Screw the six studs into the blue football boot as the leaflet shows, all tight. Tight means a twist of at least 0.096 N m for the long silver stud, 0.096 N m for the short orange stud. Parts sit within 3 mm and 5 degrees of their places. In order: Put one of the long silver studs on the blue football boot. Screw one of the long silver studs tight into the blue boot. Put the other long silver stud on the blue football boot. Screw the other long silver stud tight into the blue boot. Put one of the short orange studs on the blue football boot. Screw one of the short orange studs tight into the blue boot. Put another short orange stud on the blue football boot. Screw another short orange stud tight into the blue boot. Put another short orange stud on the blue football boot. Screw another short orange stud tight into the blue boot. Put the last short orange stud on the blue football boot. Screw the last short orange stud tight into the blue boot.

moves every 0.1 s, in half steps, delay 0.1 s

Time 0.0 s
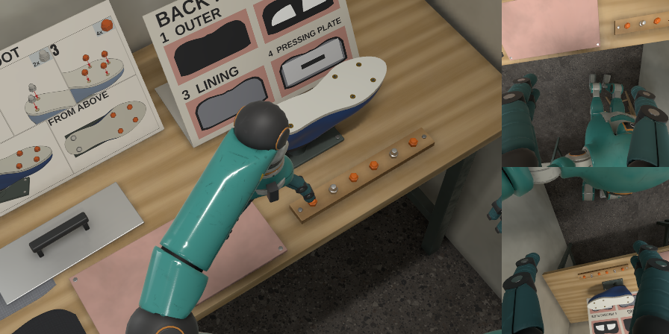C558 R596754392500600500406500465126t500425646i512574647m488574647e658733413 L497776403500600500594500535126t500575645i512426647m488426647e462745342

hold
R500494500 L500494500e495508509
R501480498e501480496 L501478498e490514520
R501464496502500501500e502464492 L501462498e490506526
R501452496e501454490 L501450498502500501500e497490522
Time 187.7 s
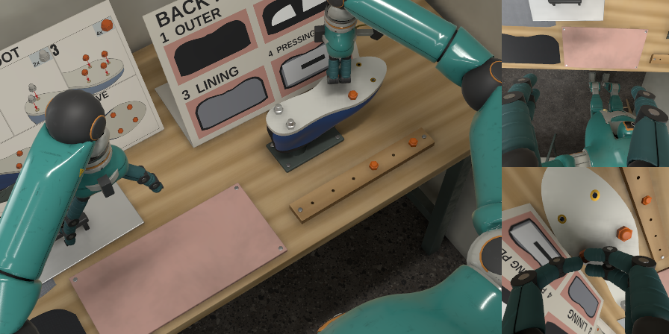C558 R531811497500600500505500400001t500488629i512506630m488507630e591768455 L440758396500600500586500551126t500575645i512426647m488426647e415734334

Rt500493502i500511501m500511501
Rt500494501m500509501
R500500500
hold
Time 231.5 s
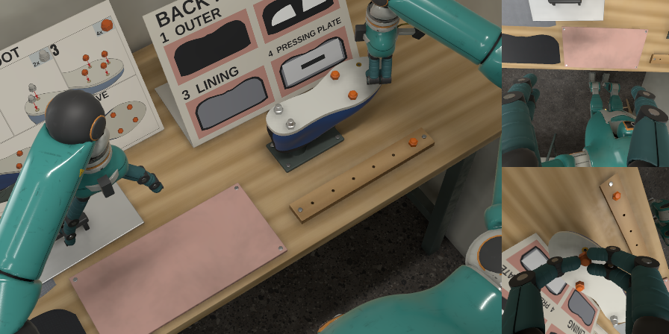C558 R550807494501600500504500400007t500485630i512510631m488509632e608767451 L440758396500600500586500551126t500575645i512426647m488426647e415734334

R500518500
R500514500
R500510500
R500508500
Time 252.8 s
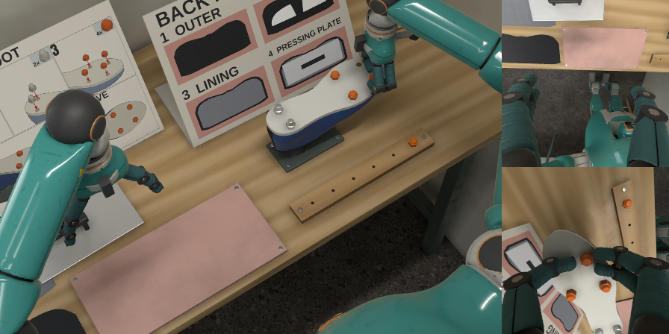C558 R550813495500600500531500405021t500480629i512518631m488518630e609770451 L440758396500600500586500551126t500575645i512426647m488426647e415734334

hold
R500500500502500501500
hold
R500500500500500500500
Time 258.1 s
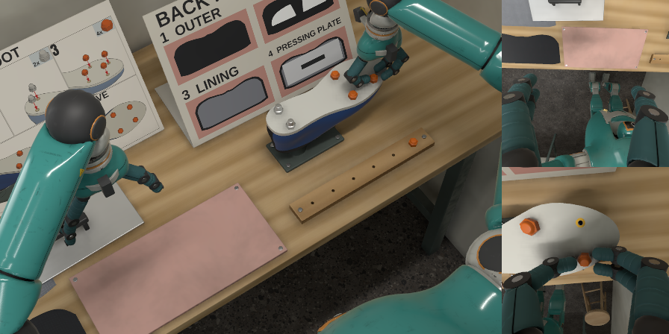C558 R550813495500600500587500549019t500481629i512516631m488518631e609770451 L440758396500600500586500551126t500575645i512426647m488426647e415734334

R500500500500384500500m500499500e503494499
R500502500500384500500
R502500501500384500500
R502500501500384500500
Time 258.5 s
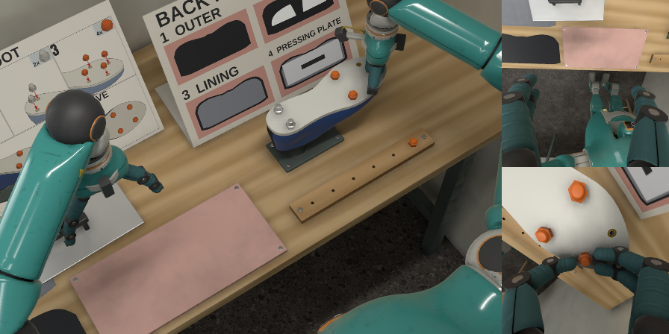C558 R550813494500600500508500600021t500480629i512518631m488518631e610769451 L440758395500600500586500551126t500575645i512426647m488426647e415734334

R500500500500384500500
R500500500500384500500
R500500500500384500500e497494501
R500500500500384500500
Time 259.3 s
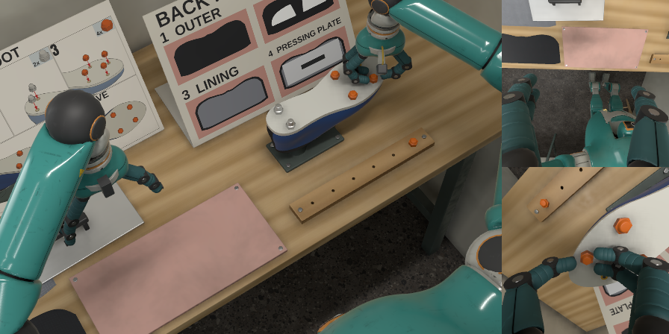C558 R550813495499600500400499491020t500480629i512518631m488518631e610770451 L440758396500600500586500551126t500575645i512426647m488426647e415734334

R497500501501384498500
R499500502500382500500
R500502500500384500500
R500500500502386501500
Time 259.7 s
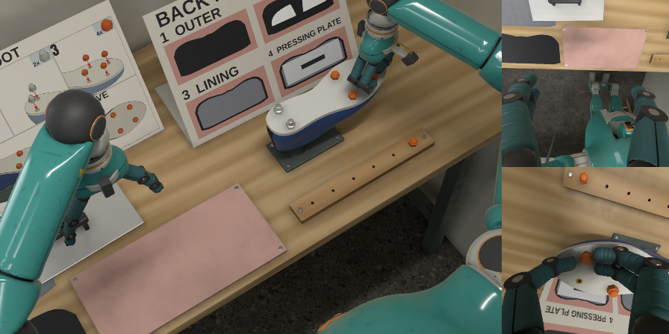C558 R550813495500600500444500417020t500480629i512518631m488518631e609770451 L440758395500600500586500551126t500575645i512426647m488426647e415734334

R500500500500384500500e503496499
R500500500500390500500
R500498500500432500500
R500498500500476500500
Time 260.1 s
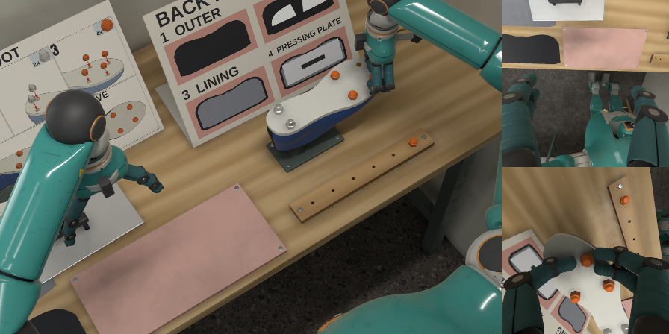C558 R550813495500600500525500403020t500480629i512518631m488518631e609770451 L440758395500600500586500551126t500575645i512426647m488426647e415734334

hold
hold
R498500499500492500500t500504500i500496500m500496500
R498500499500484500500t500505500i500495500m500495500
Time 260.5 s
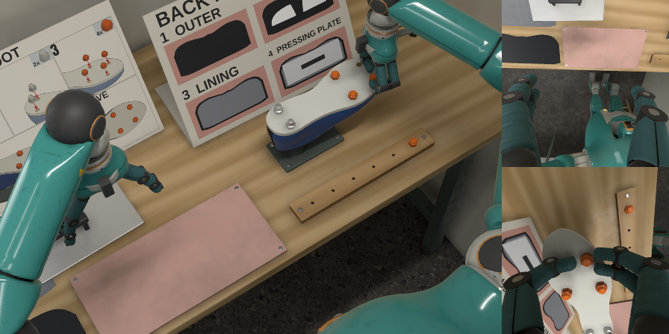C558 R550813495500600500535500406020t500480629i512518631m488518631e609770451 L440757396500600500586500551126t500575645i512426647m488426647e415734334

R498500499i500495500m500495500
Rt500503500i500495500m500495500
Rt500503500i500495500m500495500
Rt500503500i500495500m500495500
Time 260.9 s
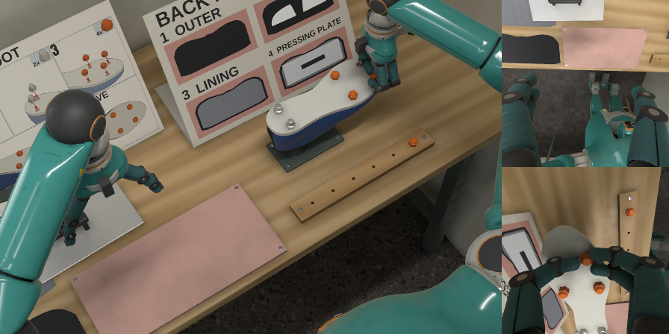C558 R550813495500600500542500409010t500485629i512513631m488513631e609770451 L440758396500600500586500551126t500575645i512426647m488426647e415734334

R500500500500502500500t500503501i500500499m500495500
R499502502500506500500t500499500i500500499m500494499
R499502502500510500500t500500499i500498499m500498499
R499502502500518500500t500505497i500494498m500495496
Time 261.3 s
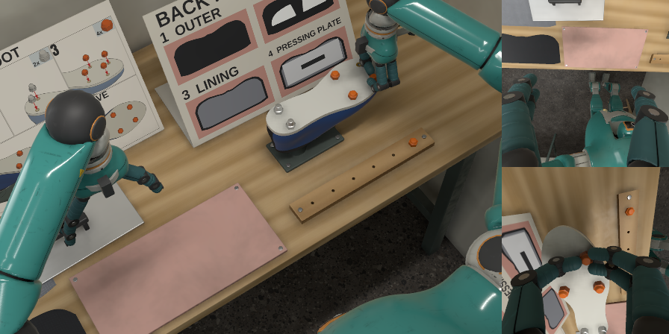C558 R550813495500600500540500408007t500487630i512512631m488510632e609770451 L440758395500600500586500551126t500575645i512426647m488426647e415734334

R501502503500556500500t500510494i500491495m500491494
R501502503500594500500t500513492i500488493m500488492
R501502503500612500500t500512492e503496499
R502502501500616500500
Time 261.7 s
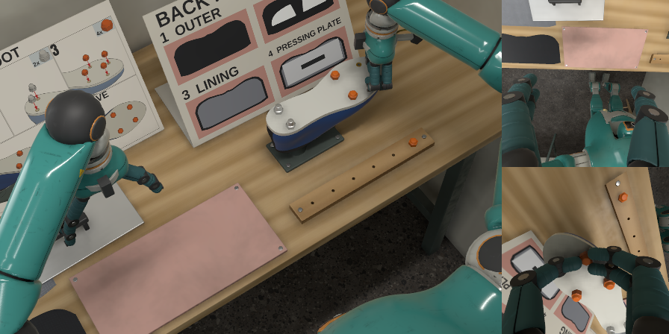C558 R550813495500600500501500400006t500487629i512511631m488510632e609770451 L440758395500600500586500551126t500575645i512426647m488426647e415734334

R500502500500618500500
R500502500500618500500
R500502500500616500500
R500502500498614499500e497496501
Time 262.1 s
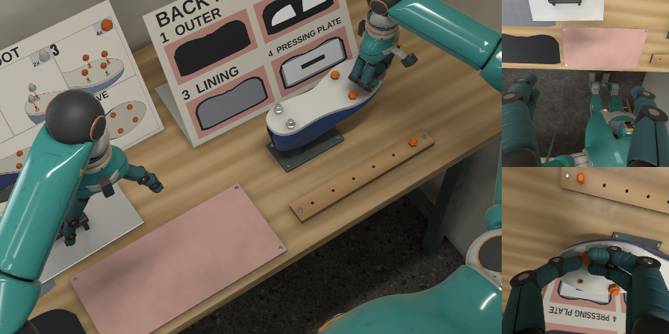C558 R550813495500600500424500435006t500487629i512511631m488510632e609770451 L440758395500600500586500551126t500575645i512426647m488426647e415734334

R500502500497616501500
R500502500499616502500
R500502500500614500500
R498502499500614500500
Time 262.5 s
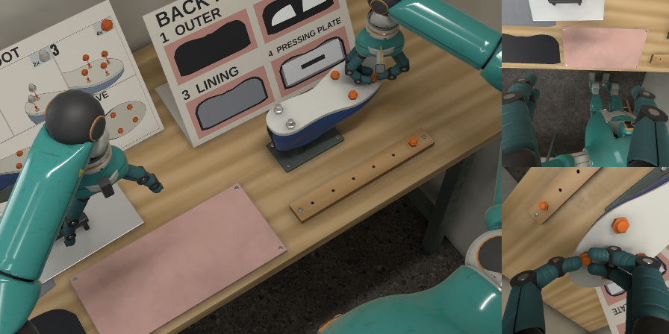C558 R550813494500600500401500516006t500487629i512511631m488510632e610770451 L440758395500600500586500551126t500575645i512426647m488426647e415734334

R498502499500616500500e500496500
R498502499500616500500
R497502501500616500500
R497502501500614500500
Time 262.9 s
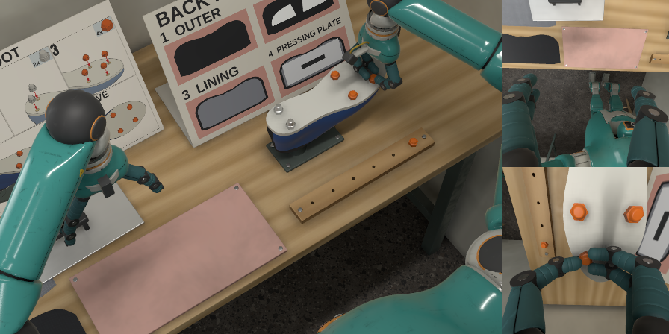C558 R550813494500600500448500586006t500487629i512511631m488510632e610769451 L440757395500600500586500551126t500575645i512426647m488426647e415734334

R497502501499616502500
R497500501499616502500e500496500
R497500501500616500500
R497500501500612500500
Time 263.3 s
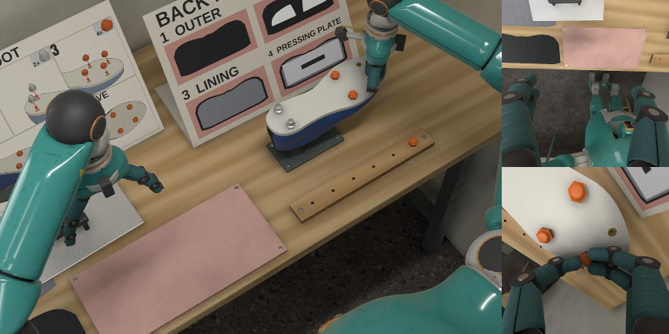C558 R550813494500600500531500595006t500487629i512511631m488510632e609770451 L440757395500600500586500551126t500575645i512426647m488426647e415734334

R499500502500594500500
R499500502500576500500
R499500502500568500500
R499500502500564500500e500494500
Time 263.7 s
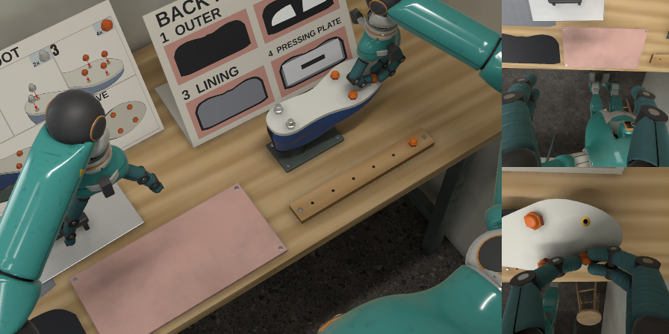C558 R550813494500600500583500556006t500487629i512511631m488510632e609770451 L440758395500600500586500551126t500575645i512426647m488426647e415734334

R499502502500566500500
R500500500500562500500
R500502500500538500500i500491494m500485491
R500502500500514500500
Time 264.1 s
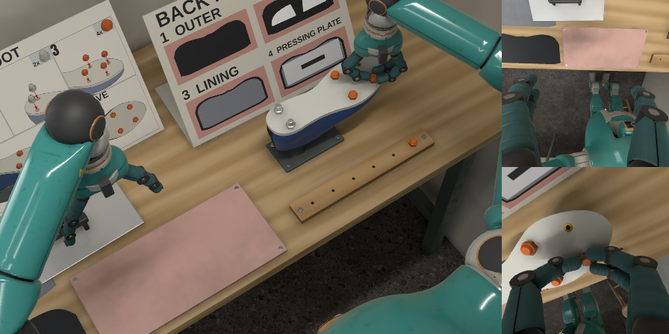C558 R549813495500600500600500506006t500487630i512508630m488513632e609769451 L440758395500600500586500551126t500575645i512426647m488426647e415734334

Rt500513492i500494497m500484491
hold
Rt500510494i500496497m500487493
Rt500503498i500499499m500495498
Rt500499500i500501500m500501500
R501500498t500498500i500503500m500502500
Rt500496500i500504500m500504500
R501500498t500495500i500506500m500505500
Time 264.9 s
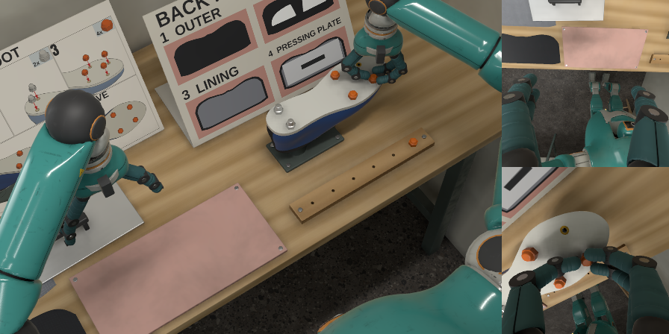C558 R549813495500600500600500500008t500485630i512507629m488514632e609769451 L440758396500600500586500551126t500575645i512426647m488426647e415734334

Rt500495500i500512501m500505499
Rt500497500i500513502
Rt500499500i500513502m500501499
Ri500504501m500500499
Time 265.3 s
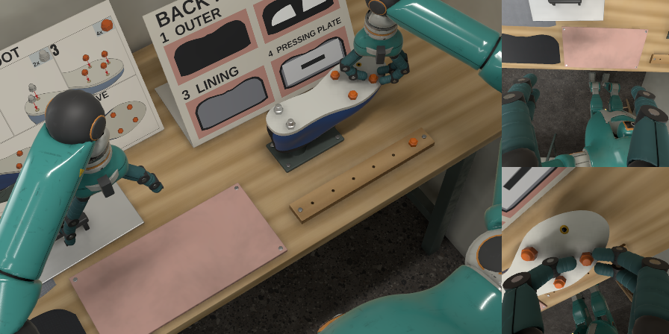C558 R549813494500600500600500500021t500480630i512519630m488519632e609770451 L440758396500600500586500551126t500575645i512426647m488426647e415734334

Ri500499500
R500498500i500497500
R500494500
R500486500
R500482500
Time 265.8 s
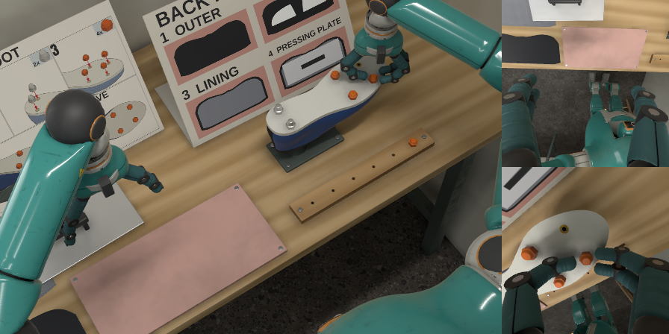C558 R549812494500600500600500500021t500480630i512519631m488519631e609769451 L440758396500600500586500551126t500575645i512426647m488426647e415734334

R500486500
hold
hold
hold
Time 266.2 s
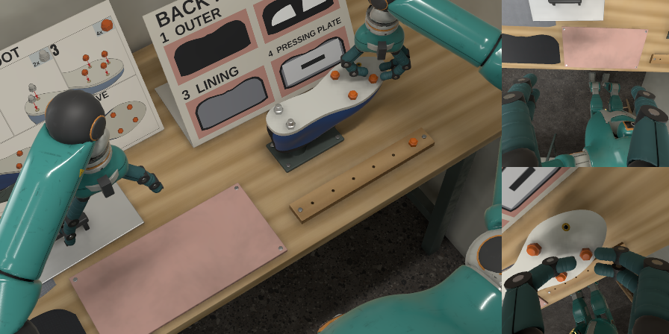C558 R550810494500600500600500500021t500480630i512519631m488519631e609768451 L440758396500600500586500551126t500575645i512426647m488426647e415734334

R500488500
R503476499500496500500
R518470483500474500500
R537474468500448500500
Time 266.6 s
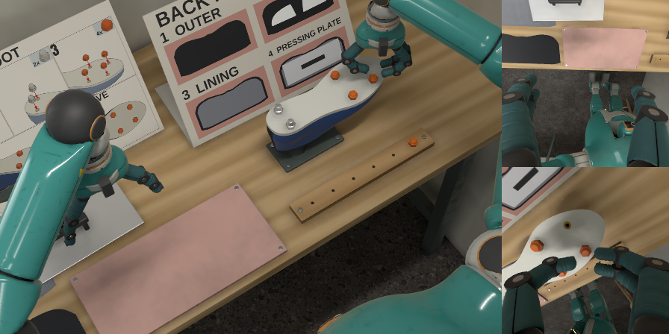C558 R550806494500600500600500504021t500480630i512519631m488519631e608767451 L440758396500600500586500551126t500575645i512426647m488426647e415734334

R550484455500424500500
R555494452500408500500e566482470
R555500452500402500500e568480464
R553506451500400500500e564482461
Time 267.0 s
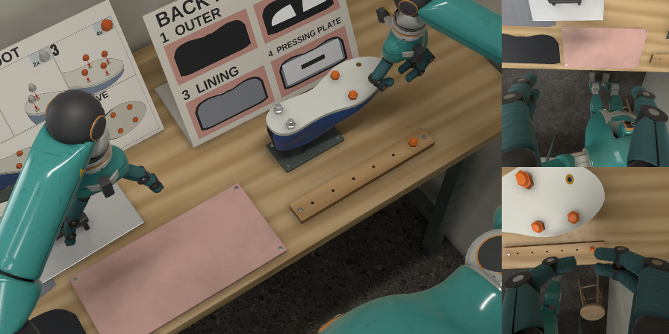C558 R561803485500600501580500560021t500480630i512519631m488519631e621764446 L440758396500600500586500551126t500575645i512426647m488426647e415734334

R549520457499400497500e559482460
R540538464499400497500
R526556477498400499500
R511566491498400499500
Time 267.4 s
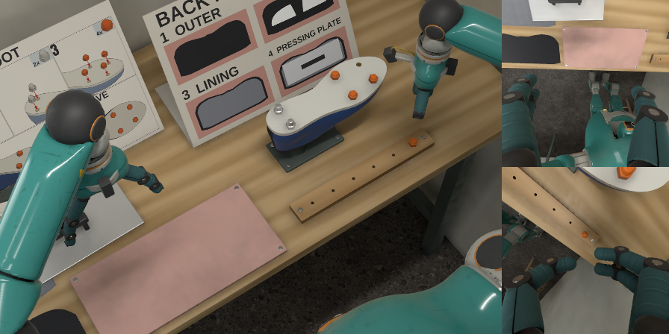C558 R571809476500600500518499598021t500480630i512519631m488519631e633760438 L440758395500600500586500551126t500575645i512426647m488426647e415734334

R503572499500400500500
R499572502500400500500
R499566504500400500500
R499556504500404500500
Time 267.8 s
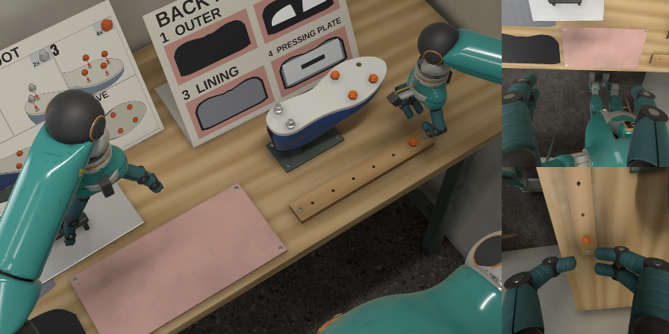C558 R571823475500600500454500589021t500480630i512519631m488519631e636764436 L440758396500600500586500551126t500575645i512426647m488426647e415734334

R499538502500424500500
R500524500500448500500
R500510500500474500500
hold
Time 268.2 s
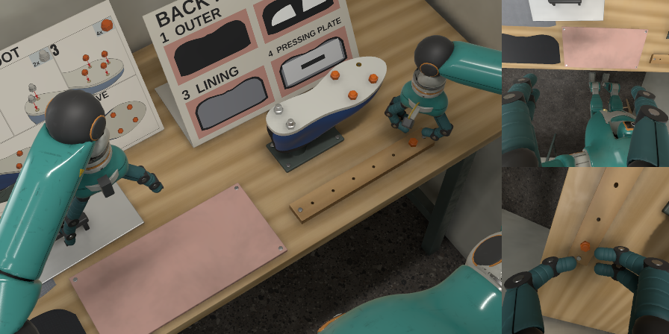C558 R571832476500600500413500550021t500480630i512519631m488519631e636767437 L440758396500600500586500551126t500575645i512426647m488426647e415734334

hold
R500520500500500500500
R500538500500498500500
R500540500
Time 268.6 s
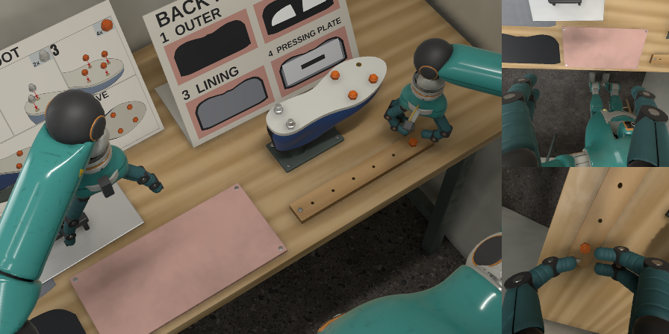C558 R571834476500600500411500546021t500480630i512519631m488519631e636768437 L440757395500600500586500551126t500575645i512426647m488426647e415734334

R499532502500498500500
R500524500e497502503
R500520500
R500512500
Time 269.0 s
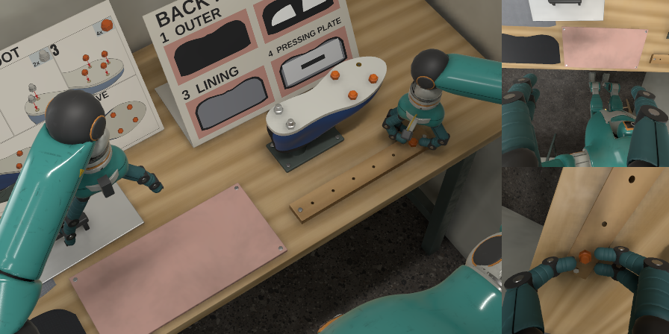C558 R571842476500600500411500545021t500480630i512519631m488519631e635770438 L440758396500600500586500551126t500575645i512426647m488426647e415734334

R500508500
hold
hold
hold
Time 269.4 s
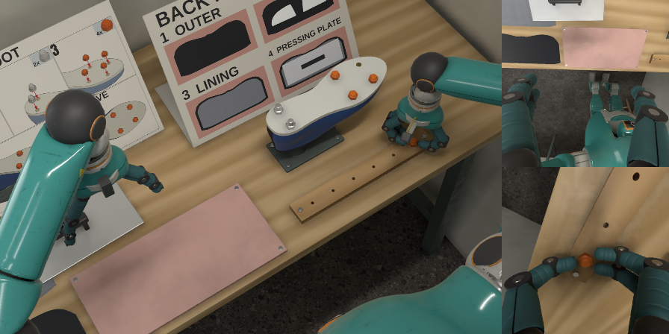C558 R571844476500600500411500545021t500480630i512519631m488519631e635771438 L440758396500600500586500551126t500575645i512426647m488426647e415735334

Rt500504500i500495500m500495500
hold
Rt500504500i500495500m500495500
Rt500503500i500495500m500495500
Rt500503500i500495500m500495500
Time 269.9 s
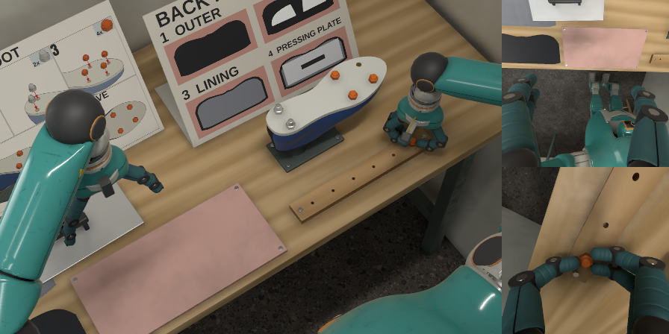C558 R571843476500600500411500545012t500484630i512514631m488514631e635771438 L440758396500600500586500551126t500575645i512426647m488426647e415735334

Rt500504500i500495500m500495500
Rt500499500i500495500m500494500
Ri500494499m500499499
Ri500494499
Rt500504498i500499498m500498498
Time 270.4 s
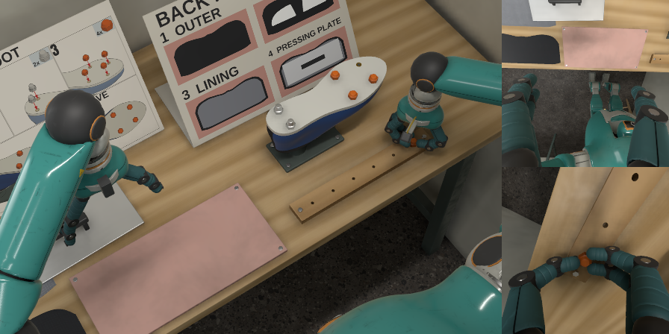C558 R571843476500600500411500545008t500484630i512509632m488509632e635771438 L440758395500600500586500551126t500575645i512426647m488426647e415735334

hold
Ri500499498
hold
hold
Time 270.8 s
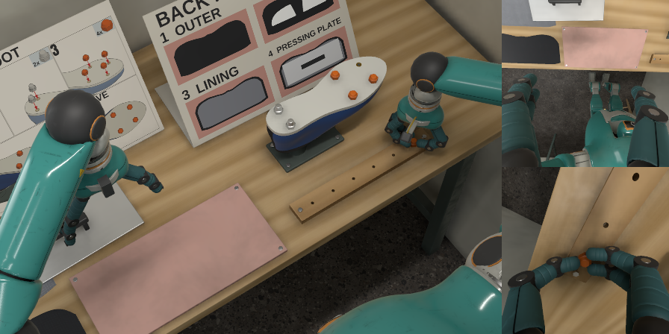C558 R571843476500600500411500545007t500485630i512509631m488510631e635771438 L440758396500600500586500551126t500575645i512426647m488426647e415735334

R500498500
R500494500
R499486502
R500478500
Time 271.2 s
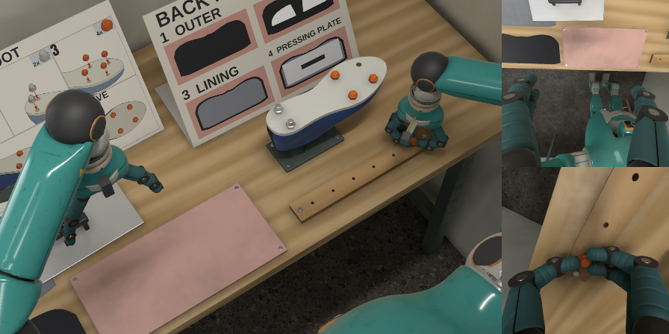C558 R571843476500600500411500545007t500485630i512509631m488510631e635770438 L440758396500600500586500551126t500575645i512426647m488426647e415735334

R500470500
R501464498
R501444498500492500500
R503418499500478500500
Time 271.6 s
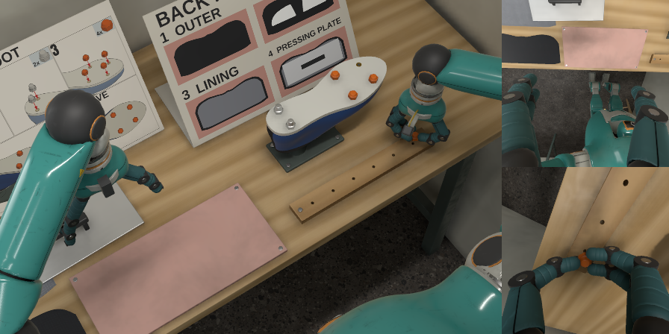C558 R571837475500600500411500545007t500485630i512509631m488510631e635768437 L440758396500600500586500551126t500575645i512426647m488426647e415735334

R501400496500454500500
R501396496500424500500i500498499m500496498
R491402508498402499500
R475414526499396497500e461502530
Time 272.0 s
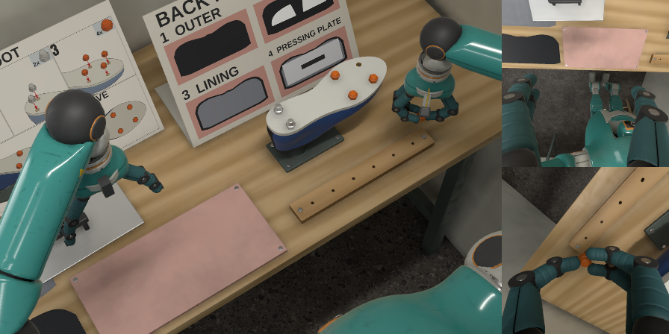C558 R572816475499600500401499512007t500485630i512509631m488510631e636762436 L440757395500600500586500551126t500575645i512426647m488426647e415735334

R456438547501396498500e437514548
R440468565500396500500e416526556
R429494574500396500500e404518554
R426500576500396500500e403504541
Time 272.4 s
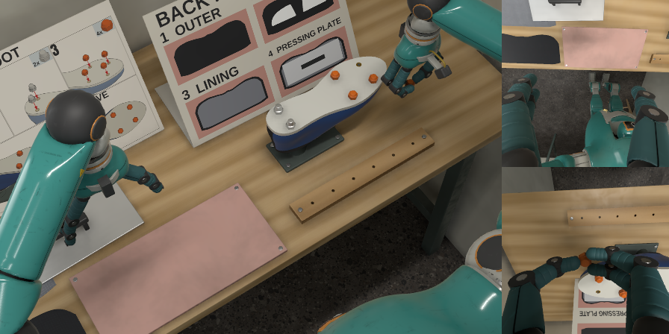C558 R563803484500600500421499438007t500485630i512509631m488510631e623765445 L440758395500600500586500551126t500575645i512426647m488426647e415734334

R431498573502402501500e404498533
R440502565504414499500
R452504552504430499500
R468500536502454501500
